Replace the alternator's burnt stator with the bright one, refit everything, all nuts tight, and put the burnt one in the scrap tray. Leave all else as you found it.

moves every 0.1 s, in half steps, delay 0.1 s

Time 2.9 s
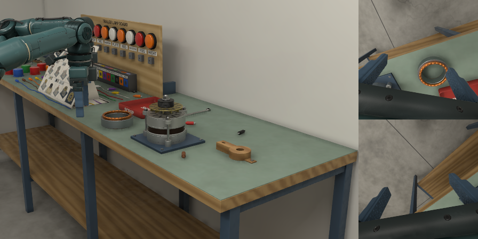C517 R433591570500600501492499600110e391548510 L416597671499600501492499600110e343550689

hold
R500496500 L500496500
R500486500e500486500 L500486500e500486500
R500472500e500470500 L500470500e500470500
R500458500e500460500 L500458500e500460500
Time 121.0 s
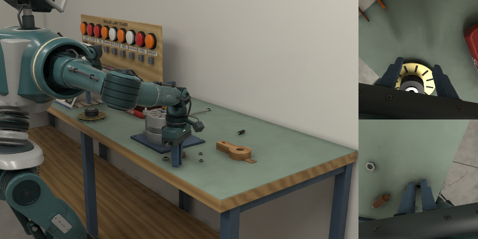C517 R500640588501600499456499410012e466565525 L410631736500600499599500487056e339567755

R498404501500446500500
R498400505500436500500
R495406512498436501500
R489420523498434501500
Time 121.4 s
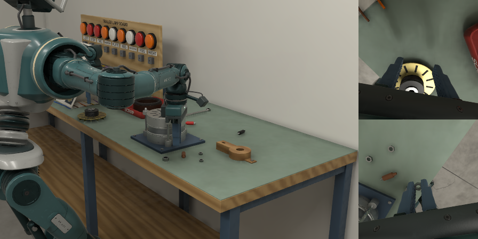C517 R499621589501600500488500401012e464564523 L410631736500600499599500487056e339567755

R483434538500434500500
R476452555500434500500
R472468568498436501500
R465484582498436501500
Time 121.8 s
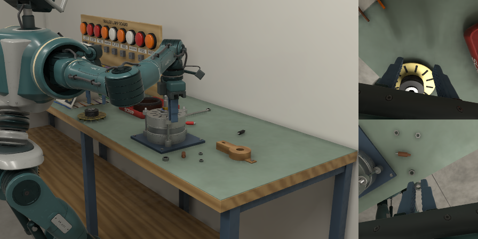C517 R497607595501600500531499405012e470563528 L410631736500600499599500487056e339567755

R459494592500436500500e561492572
R457500598500436500500e560486579
R457500598501436502500e558488592
R457500598501436502500e552494599
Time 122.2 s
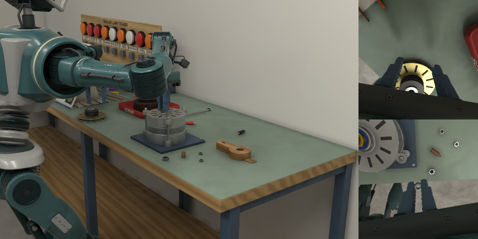C517 R488604617501600499577498436012e484562544 L410631736500600499599500487056e339567755

R459500597500438500500e546498604
R458502599500438500500e539498608
R459502597501438502500
R464502588501448502500
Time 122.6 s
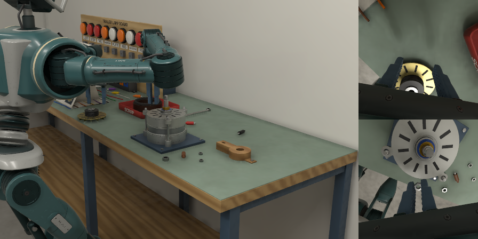C517 R478604638501600499598499480012e494561567 L410631736500600499599500487056e339567755

R468504574500462500500
R479512547502480499500
R490518521
R498514505
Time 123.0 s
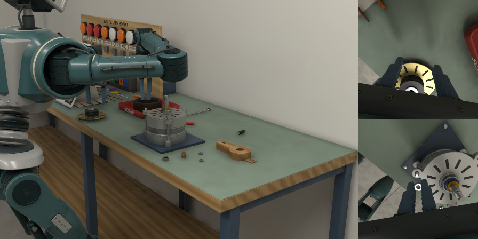C517 R472605654501600499600499509012e497561585 L410631737500600499599500487056e339567755

hold
hold
hold
R502514499
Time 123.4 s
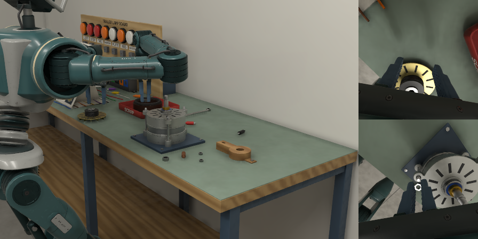C517 R471607655501600500600499509012e497562586 L410631736500600499599500487056e339567755

R502528499
R502528499
R500524500
R500522500
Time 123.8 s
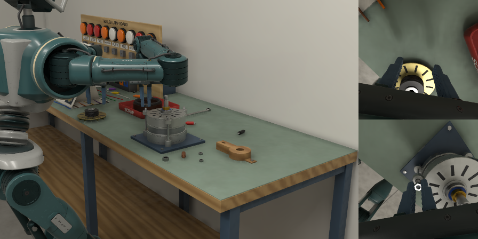C517 R472612655501600499600499509012e497564585 L410631736500600499599500487056e339567755

R500518500
R500512500
hold
hold
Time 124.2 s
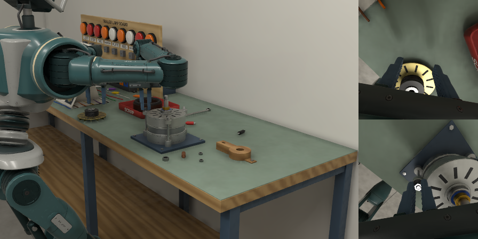C517 R472614655501600500600499509012e497566585 L410631736500600499599499487056e339567755

R502506499500546500500
R503506501500584500510e501496497
R503506501500562500500
R502506499500524500500
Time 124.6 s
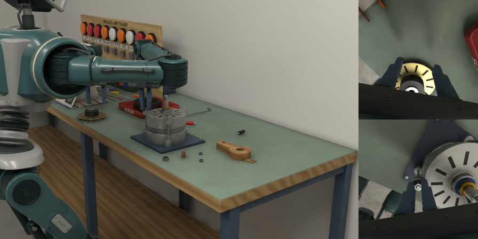C517 R472615655501600499596499473017e497566585 L410631736500600499599499487056e339567755

hold
R498498496
R488498486
R478496478
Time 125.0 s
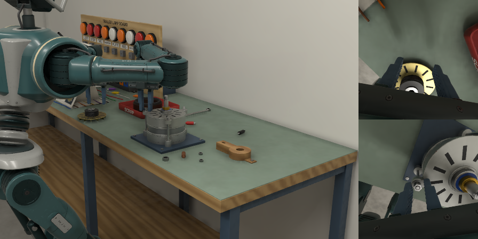C517 R471615654501600499595499468022e497566585 L410631736500600499599500487056e339567755

R468498489
R464498509
R478498527
R501500533
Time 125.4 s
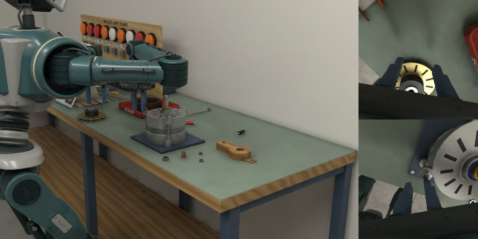C517 R465615653501600499595499468022e497566585 L410631736500600499599500487056e339567755

R516500541502500499500
R526500538
R536498513
R546498488
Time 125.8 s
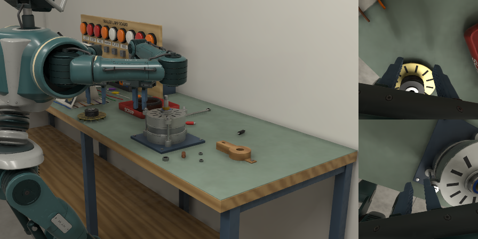C517 R467615660500600499595500468022e496566592 L410631737500600499599499487056e339567755

R525498474
R499498467
R487498466
R486500467
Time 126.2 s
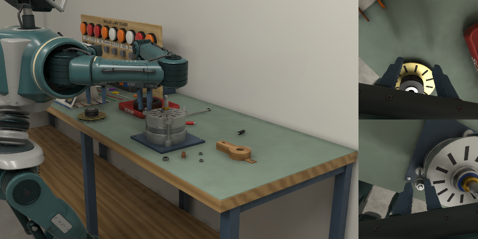C517 R471615655501600499595499468022e497566586 L410631736500600499599500487056e339567755

R473502487
R462502510
R480500526
R503500532e501490529 L500500500
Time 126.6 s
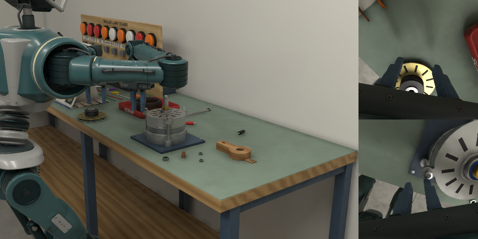C517 R465615652501600499595499468022e497566586 L410631736500600499599500487056e339567755

R518500540e499490530
R523498537e498496523
R537498515
R546498490
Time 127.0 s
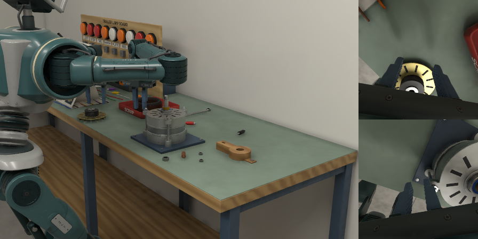C517 R467615660500600499595499468022e496565592 L410631737501600499599499487056e339568755

R525500474
R500500469
R495500480
R503502492
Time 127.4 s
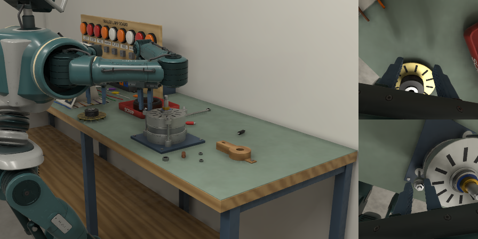C517 R471615655501600499595499468022e497565586 L410631736500600499599499487056e339567755

hold
hold
hold
R502480499500502500511
R504462496500506500500
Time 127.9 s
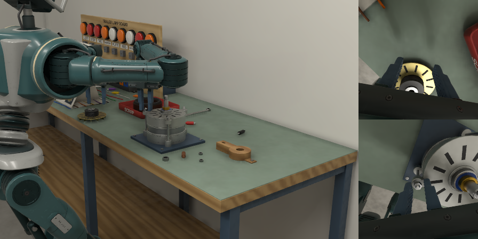C517 R472615654501600499595499468022e497566585 L410631736500600499599500487056e339567755

R517464480500522500500
R532478461500538500500
R549490442500548500500
R561498426500550500500
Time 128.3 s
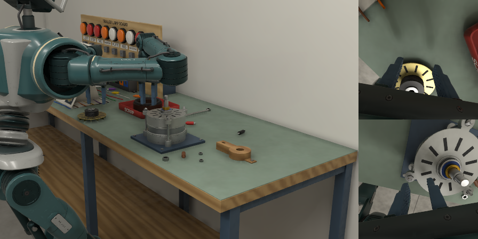C517 R475608650501600499588499453033e496563580 L410631736500600499599499487056e339567755

R567500419500548500500
R567500419500548500500
R568500421500548500500e468496420
R568500421499548498500e467494425
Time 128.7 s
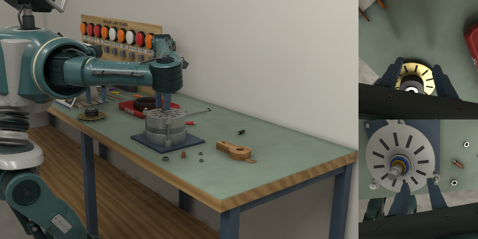C517 R489608633501600499565499424033e492564560 L410631736500600499599499487056e339567755

R567500419499548498500
R568500421500548500500
R565504425500548500500
R559510430499548498500
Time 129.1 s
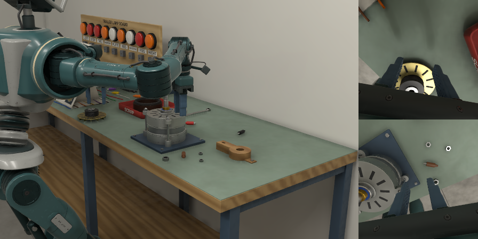C517 R504608615500600499533499406033e484563544 L410631736500600499599499487056e339567755

R552522438499548498500
R544536449500548500500
R532554461500548500500
R522568473501548497500
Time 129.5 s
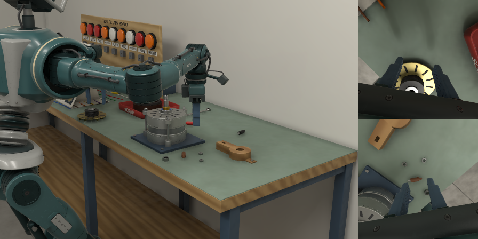C517 R515613602500600499497499400033e479565537 L410631736500600499599499487056e339567755

R512578485501546497500
R506582495500542500500
R503566501500524500500
R500544500500508500500
